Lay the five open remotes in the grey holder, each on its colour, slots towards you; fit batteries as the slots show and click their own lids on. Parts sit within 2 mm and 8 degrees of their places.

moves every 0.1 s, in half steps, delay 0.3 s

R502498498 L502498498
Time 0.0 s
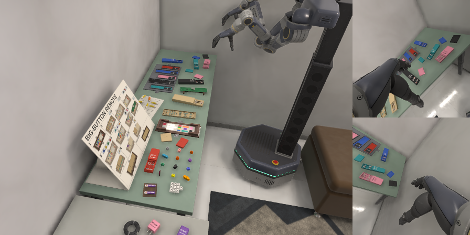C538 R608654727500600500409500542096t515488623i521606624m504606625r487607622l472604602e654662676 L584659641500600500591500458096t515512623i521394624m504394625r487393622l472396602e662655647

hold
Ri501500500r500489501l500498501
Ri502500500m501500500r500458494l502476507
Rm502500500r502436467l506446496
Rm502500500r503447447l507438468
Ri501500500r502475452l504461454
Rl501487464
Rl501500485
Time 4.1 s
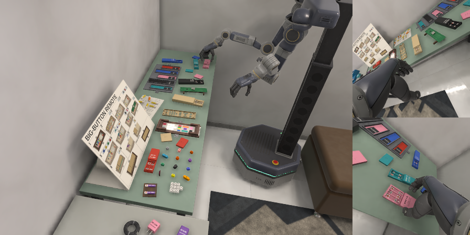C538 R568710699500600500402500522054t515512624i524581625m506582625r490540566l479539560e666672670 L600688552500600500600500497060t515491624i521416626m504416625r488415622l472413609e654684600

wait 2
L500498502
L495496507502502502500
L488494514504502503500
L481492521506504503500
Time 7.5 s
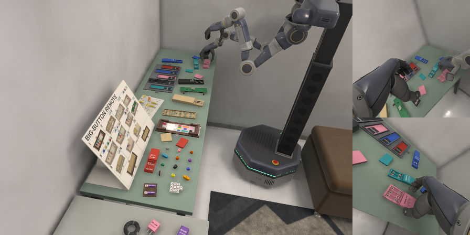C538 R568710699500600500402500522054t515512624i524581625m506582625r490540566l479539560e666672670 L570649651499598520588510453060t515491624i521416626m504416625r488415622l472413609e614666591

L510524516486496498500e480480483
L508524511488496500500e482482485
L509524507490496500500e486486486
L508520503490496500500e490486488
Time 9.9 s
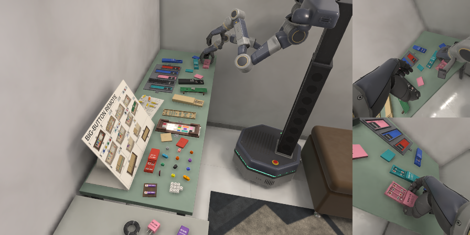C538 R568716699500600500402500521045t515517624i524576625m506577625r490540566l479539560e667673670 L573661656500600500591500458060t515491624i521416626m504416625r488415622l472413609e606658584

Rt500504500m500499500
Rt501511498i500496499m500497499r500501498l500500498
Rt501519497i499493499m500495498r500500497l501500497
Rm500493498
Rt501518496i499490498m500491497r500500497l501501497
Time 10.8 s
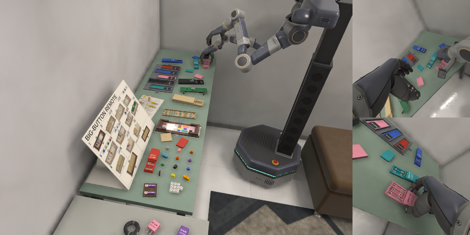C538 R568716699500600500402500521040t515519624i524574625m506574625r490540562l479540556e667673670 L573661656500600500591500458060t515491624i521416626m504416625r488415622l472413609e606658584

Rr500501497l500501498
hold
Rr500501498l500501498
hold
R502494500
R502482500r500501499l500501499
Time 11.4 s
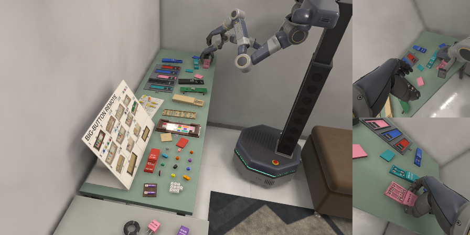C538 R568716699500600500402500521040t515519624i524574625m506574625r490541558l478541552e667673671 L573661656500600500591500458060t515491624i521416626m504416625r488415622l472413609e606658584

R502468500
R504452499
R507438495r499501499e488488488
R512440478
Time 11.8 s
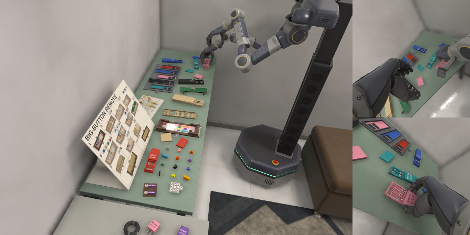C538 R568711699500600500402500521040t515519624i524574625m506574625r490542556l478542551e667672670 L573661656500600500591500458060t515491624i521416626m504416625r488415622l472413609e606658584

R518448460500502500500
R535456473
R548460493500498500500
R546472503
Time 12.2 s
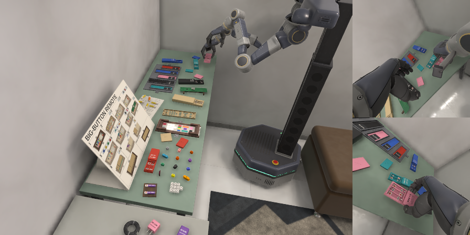C538 R571698694500600501402500522040t515519624i524574625m506574625r490543556l478542551e666671667 L573661656500600500591500458060t515491624i521416626m504416625r488415622l472413609e606658584

R534484505
R518494503
hold
hold
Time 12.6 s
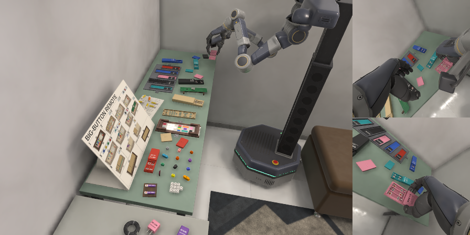C538 R579693694499600501402499521040t515519624i524574625m506574625r490543556l478542551e671674666 L573661656500600500591500458060t515491624i521416626m504416625r488415622l472413609e606658584

hold
hold
B502504501
B506510503
L499500496 B511518506
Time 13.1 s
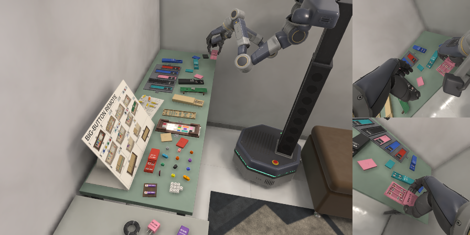C538 R579693694500600500402500521040t515519624i524574625m506574625r490543556l478542551e671675666 L573661656500600500591500458060t515491624i521416626m504416625r488415622l472413609e606658584

R497500495 B515525509
L495502493 B519532511
B522538513
B525543514
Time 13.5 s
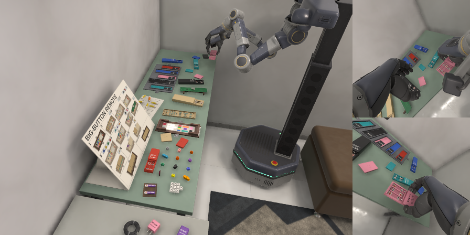C538 R574693689499600500402499520040t515519624i524574625m506574625r490543556l478542551e663675661 L568661651500600499591500459060t515491624i521416626m504416625r488415622l472413609e600658577

B527547516
B529552517
B532555519
B533557519
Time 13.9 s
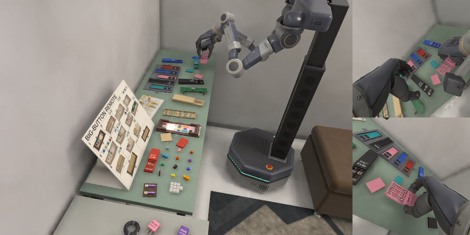C538 R551693669500600500401500515040t515519624i524574625m506574625r490543556l478542551e644675646 L547661630500600499593500463060t515491624i521416626m504416625r488415622l472413609e585658560

B534559520
B534560520
B534560520
B534562515
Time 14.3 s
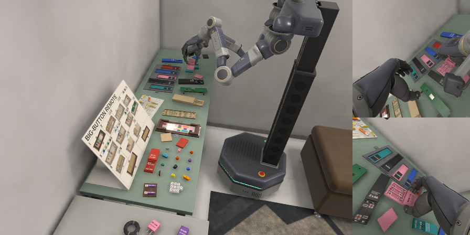C538 R528693646500600500400500510040t515519624i524574625m506574625r490543556l478542551e619675626 L526661607500600500595500468060t515491624i521416626m504416625r488415622l472413609e565658536

B530563510
B524561518
Rt503518497m499491498r500501500 B525552522
B526545520
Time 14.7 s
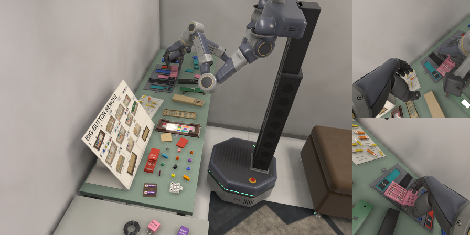C538 R503694626499600498400500505040t515519624i524574625m506574625r490543556l478542551e596675603 L504660588500600497596499473060t515491624i521416626m504416625r488415622l472413609e548660508

B526537515
B523529511
B518523509
Rt500518496m500492498 B511518508
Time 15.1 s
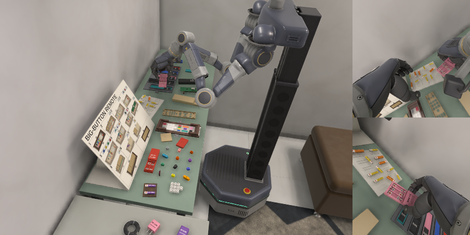C538 R481693588500600501400500498040t517519624i524574625m506574625r490543556l478542551e577674581 L484661549501600501598500480060t515491624i521416626m504416625r488415622l472413609e537660483

B506512506
B501507504
hold
hold
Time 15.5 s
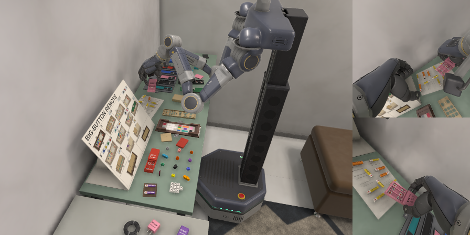C538 R471694579500600501400500496040t516519624i524574625m506574625r490543556l478542551e571675574 L475662540501600500598499481060t515491624i521416626m504416625r488415622l472413609e529660476

hold
hold
hold
hold
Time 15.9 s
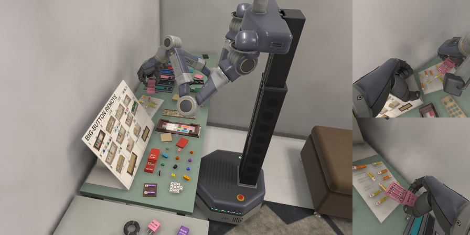C538 R474693580499600500400499496040t516519624i524574625m506574625r490543556l478542551e572676574 L478660541500600499598500482060t515491624i521416626m504416625r488415622l472413609e529659476

hold
hold
hold
R508498501 B500500500
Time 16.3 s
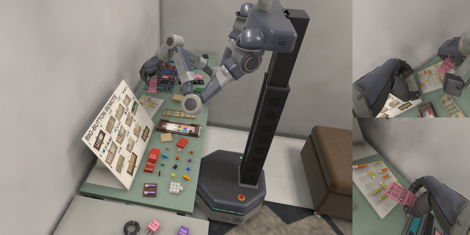C538 R474693578500600500400500496040t516519624i524574625m506574625r490543556l478542551e571675573 L477661540500600500598500482060t515491624i521416626m504416625r488415622l472413609e530660475

R506504499e483502507 L508506499e478492525
R505522497e481516507 L507522495e480508523
R503538494e483530507 L503538492e480522523
R501542496e483534505 L499544496e480526523
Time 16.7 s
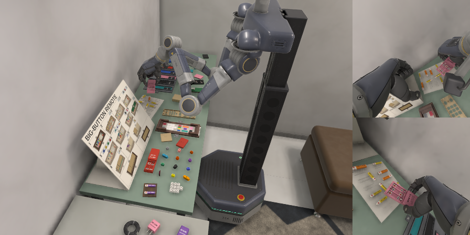C538 R473693579500600500400500496040t516519624i524574625m506574625r490543556l478542551e571676573 L476661540500600499598500482060t515491624i521416626m504416625r488415622l472413609e529660475

R501536496e481530505 L499540496e478522523
R501522496e481518505 L501524496e478508523
hold
Rt500518497
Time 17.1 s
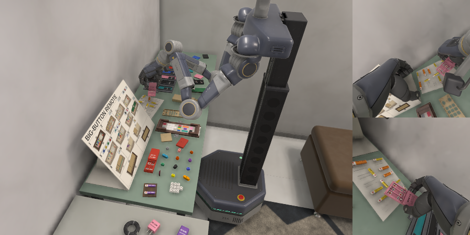C538 R473701579500600500400500496040t516519624i524574625m506574625r490543556l478542551e571684573 L477669540500600499598500481060t515491624i521416626m504416625r488415622l472413609e529669475

hold
L503504494
R503502496
Re485498520
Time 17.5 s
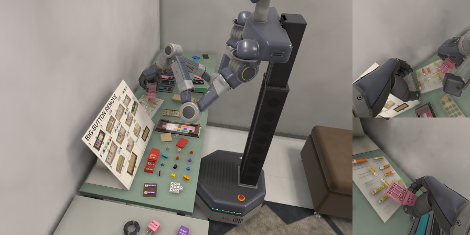C538 R473703578499600500400499496040t515519624i524574625m506574625r490543556l478542551e571685573 L477670540500600500598500482060t515491624i521416626m504416625r488415622l472413609e529669475

Re482504540
Re482508552
Re482506554
Re482504554
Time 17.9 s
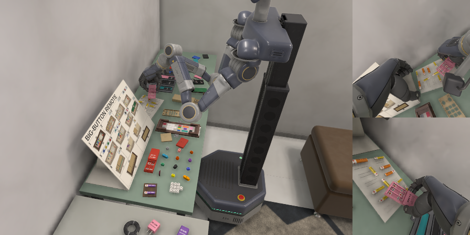C538 R473703578499600500400499496040t515519625i524574625m506574625r490543556l478542551e571686576 L477670540500600500598500482060t515491624i521416626m504416625r488415622l472413609e530669475

Re482502552
Re484500552
Re484498552
Re484496552
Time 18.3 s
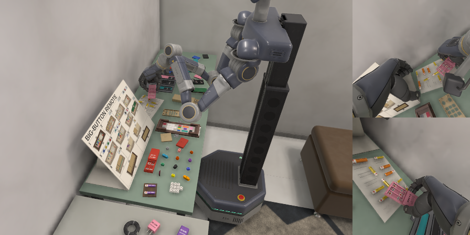C538 R473703579500600500400500496040t515519625i524574625m506574625r490543556l478542551e569688587 L477671540500600499598500482060t515491624i521416626m504416625r488415622l472413609e529670475

Re484494552
Re484492552
Re486490552
Re485486554
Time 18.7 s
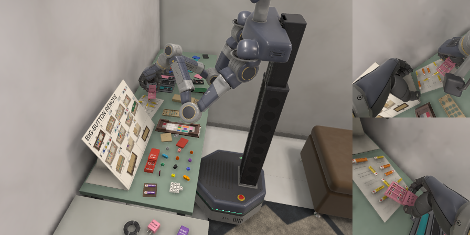C538 R473703579500600500400500496040t515519625i524574625m506574625r490543556l478542551e567688596 L477671540500600500598500482060t515491624i521416626m504416625r488415622l472413609e529670475

Re485484556
Re485484556
Re485480556
Re485476558
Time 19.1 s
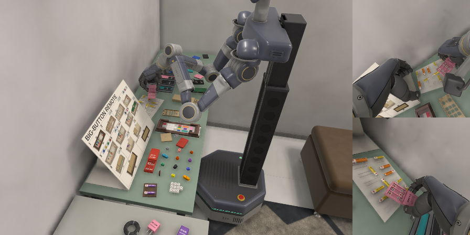C538 R473703579499600500400499496040t515519625i524574625m506574625r490543556l478542551e565686606 L477670540500600499598500482060t515491624i521416626m504416625r488415622l472413609e529669475

Re485472558
Re485470558
Re485466558
Re485460558
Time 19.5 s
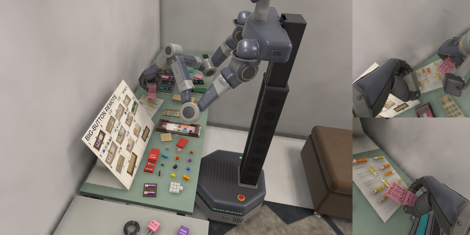C538 R473703579499600500400499496040t515519625i524574625m506574625r490543556l478542551e561681617 L477670540500600499598500482060t515491624i521416626m504416625r488415622l472413609e529669475

Re485456558
Re485452556
Re486450552
Re492462539
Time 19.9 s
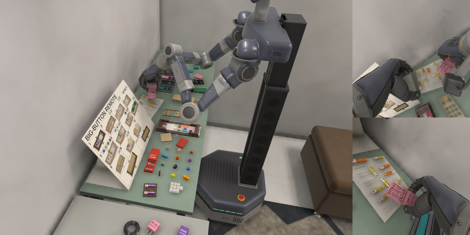C538 R473703579499600500400499496040t515519625i524574625m506574625r490543556l478542551e557672628 L477670540500600499598500482060t515491624i521416626m504416625r488415622l472413609e530670475

hold
hold
hold
R506496503500494500500
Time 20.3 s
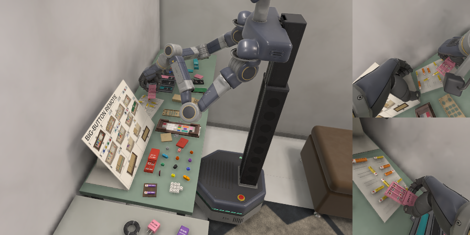C538 R473703579499600500400499496040t515519625i524574625m506574625r490543556l478542551e553664634 L477671540500600499598500482060t515491624i521416626m504416625r488415622l472413609e530670475

R506490511500488500500
R510486524500482500500
R515486537500474500500
R517488547500468500500e542490555
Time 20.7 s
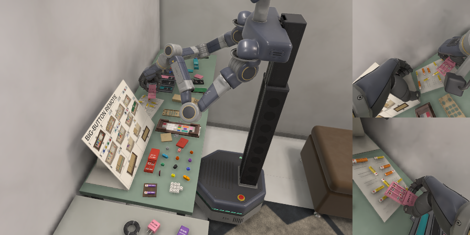C538 R474702580499600500400499493040t515519625i524574625m506574625r490543556l478542551e554664636 L477671540500600500598500482060t515491624i521416626m504416625r488415622l472413609e529670475

R518490555500466500500
R519492558500464500500
R520496556500462498500
R518498555500462498500
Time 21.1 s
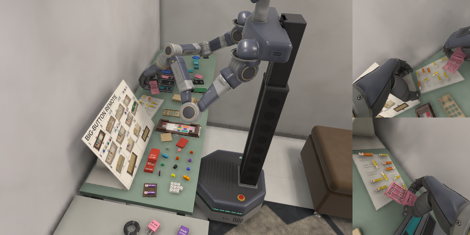C538 R476699589499600500404499473040t515519625i524574625m506574625r490543556l478542551e562663645 L477671540500600499598500482060t515491624i521416626m504416625r488415622l472413609e529670475

R518498555502464500500
R520500556502464500500
R519500558500464498500
R519502558500464498500e510486514
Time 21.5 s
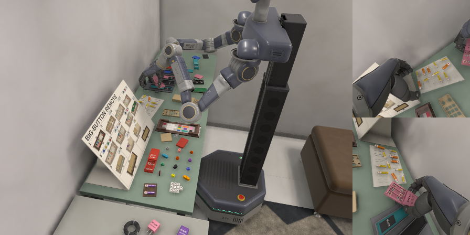C538 R480698604499600499417499444040t515519625i524574625m506574625r490543556l478542551e570661653 L477670540500600499598500482060t515491624i521416626m504416625r488415622l472413609e529670475

R520504556500462500500
R519504558502462500500
R520506556502462500500
R520508556500464500500
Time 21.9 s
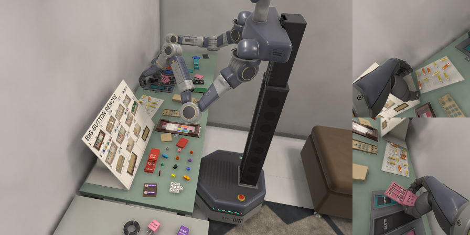C538 R484698616500600499433499426040t515519625i524574625m506574625r490543556l478542551e574659656 L477670540500600499598500482060t515491624i521416626m504416625r488415622l472413609e530670475

R520510556500464498500
R522514554502462498500
R520518552502464500500
R518526543502470500500e461476492
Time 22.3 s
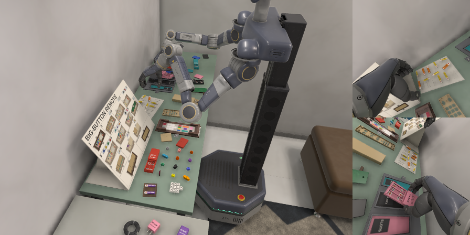C538 R487700630500600499456499410040t515519625i524574625m506574625r490543556l478542551e573657657 L477671540500600499598500482060t515491624i521416626m504416625r488415622l472413609e530670475

R515536533502478498500e462480486
R512538516502488498500
R508534499
R505520495
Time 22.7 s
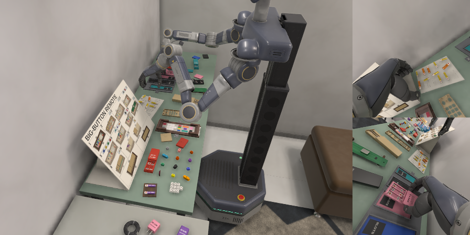C538 R491705641500600499480499402040t515519625i524574625m506574625r490543556l478542551e570654657 L477671540500600499598500482060t515491624i521416626m504416625r488415622l472413609e530670475

hold
hold
Rt502519496i499491499
hold
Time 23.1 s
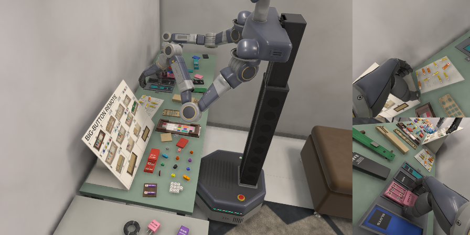C538 R491711643501600500482500402040t515519625i524574625m506574625r490543556l478542551e570655656 L477671540500600499598500482060t515491624i521416626m504416625r488415622l472413609e530670475

hold
R506496489
R504496486
hold
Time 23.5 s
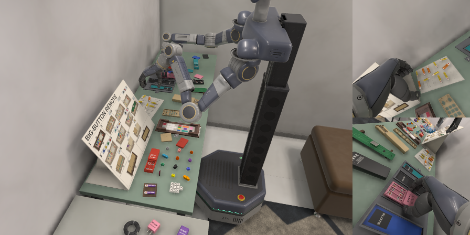C538 R491711643501600500482500402040t515519625i524574626m506574625r490543556l478542551e570655656 L477671540500600499598500482060t515491624i521416626m504416625r488415622l472413609e530670475

hold
R505498491
hold
hold
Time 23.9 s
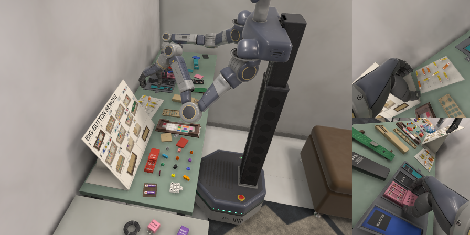C538 R491711643501600500482500402040t515519625i523574626m506574625r490543556l478542551e570655656 L477671540500600499598500482060t515491624i521416626m504416625r488415622l472413609e530670475

R505496495500498502500
R505496497
R505502495500498500500
R505506493
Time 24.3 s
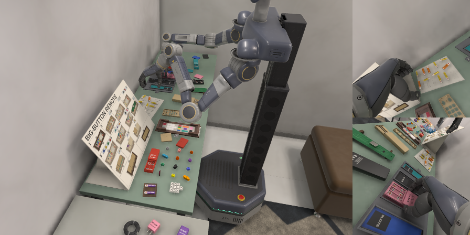C538 R491711642501600500482500402040t515519625i523574626m506574625r490543556l478542551e570656656 L477671540500600499598500482060t515491624i521416626m504416625r488415622l472413609e530670475

R505506491
R505506491
R505506491
R505508491
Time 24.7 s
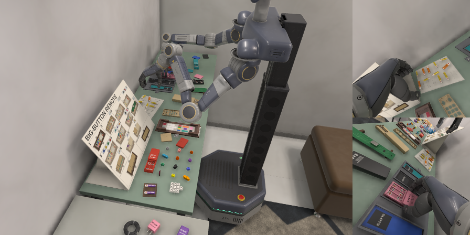C538 R491712643501600499483499402040t515519625i523574626m506574625r490543556l478542551e570656655 L477671540500600499598500482060t515491624i521416626m504416625r488415622l472413609e530670475

hold
hold
R505500491
R505494491
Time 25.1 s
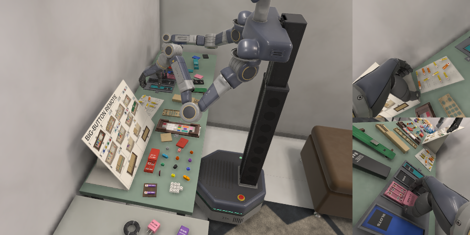C538 R491713643500600499483499402040t515518625i523573625m506573625r490543556l478542551e569656655 L477670540500600500598500482060t515491624i521416626m504416625r488415622l472413609e530670475

R505490493
R505488493
R505490493
hold
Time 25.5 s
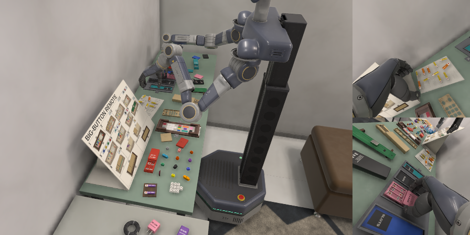C538 R491712643501600499483499401040t515518625i523574626m506574625r490543556l478542551e569656655 L477671540500600499598500482060t515491624i521416626m504416625r488415622l472413609e530670475

hold
hold
hold
hold
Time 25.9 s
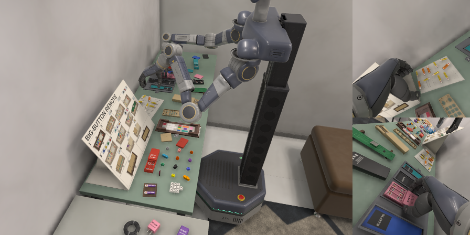C538 R491711643501600499483499402040t515518624i523574626m506574625r490543556l478542551e570656655 L477670540500600499598500482060t515491624i521416626m504416625r488415622l472413609e530670475

R505498493
hold
hold
hold
